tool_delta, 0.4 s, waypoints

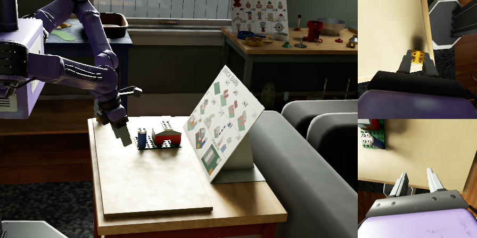R -128 693 1378, 29 94 16, 48 0 -88, 50. L -251 799 1773, -5 95 -30, -99 0 17, 30. Base. Camera 837, 3 41 91, 100 -7 0

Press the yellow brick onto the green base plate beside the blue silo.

R500500500 L549438480505500485487 B500500500
